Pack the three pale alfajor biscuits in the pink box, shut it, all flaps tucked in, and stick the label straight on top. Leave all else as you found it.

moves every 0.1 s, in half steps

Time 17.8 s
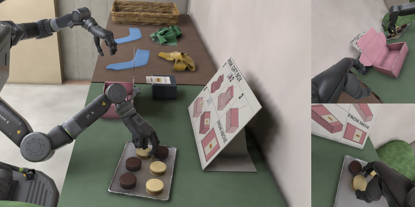C530 R498681483504600499584496446051t515517624i524588625m506577625r490540564l479539558e413668461 L449647621529594482420534549051t515487624i524420625m507420625r490460566l479461560e355641679

Rr500500497l501501497
Rt500505500r500500497
Rr500500497l500500498
Rr500501498l500501498
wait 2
R501500498500500500500r499501498
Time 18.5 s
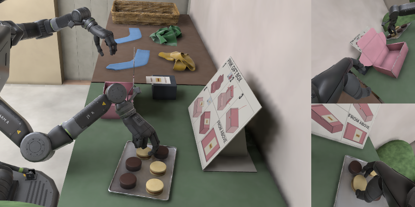C530 R498681483504600499584496446050t515517624i524587625m506577625r490541560l479541554e413668461 L449647621529594482420534549051t515487624i524420625m507420625r490460566l479461560e355641679

hold
hold
Rt501507499i500499500m500494499
R496502499
R498498499500500500500i500497500
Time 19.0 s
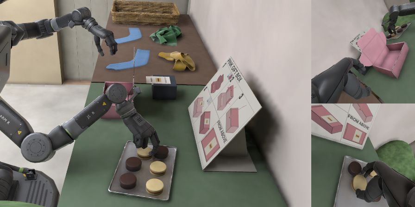C530 R498681483505600499584495446045t515519624i524583625m506577625r490542558l479541553e413668461 L449647621529594482420534549051t515487624i524420625m507420625r490460566l479461560e355641679

R498498499t500506500m500494499r500501499l500500499
hold
hold
Rr500501498l500501499
Rt500501500i500502500m500498499r500500499
Rt500489501i500509501m501509500r500498504l500500502
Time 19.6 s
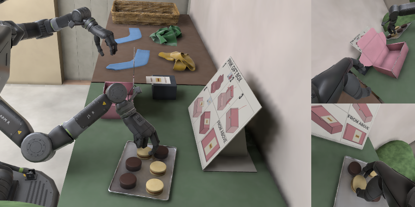C530 R498680483505600499584495446043t516521624i524581625m506576625r490543557l478542552e413668461 L449647621529594482420534549051t515487624i524420625m507420625r490460566l479461560e355641679

Rt499478500i500516500m501519500r500496506l500499504
Rt499476500i500514500m500520500r500498507l501498507
Rt499479498
Rt500491499r500501504l501499503
Rt500498500r500500502
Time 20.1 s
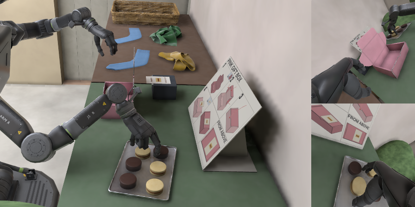C530 R498681483505600499584495446088t515494624i524597626m506597625r490540566l479539559e413668461 L449647621529594482420534549051t515487624i524420625m507420625r490460566l479461560e355641679

Rt500502501r500500501l500500501
hold
hold
R494504500502514501500i500499500m500499500
R489510501503528503500i500499500
R489508504502536504500t501505501i500498500m500497500r500501499l500500499
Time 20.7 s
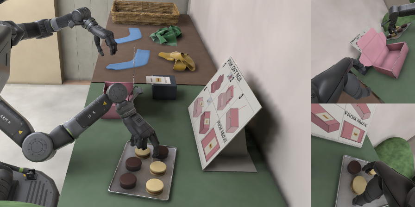C530 R497682483504600500579497438085t514496625i524596626m506596625r490540566l479539560e413668463 L449647621529594482420534549051t515487624i524420625m507420625r490460566l479461560e355641679

R492500501502538504500t501501500m500498500r500501500l500499500
R493496502502536504500m500499500
R493496499502532504500t500503500i500498500m500497500r500500499l501500499
R496496499500520503500t500502499i500499500m501500500r500499500l501500500
Rt500502500i500498500m500498500
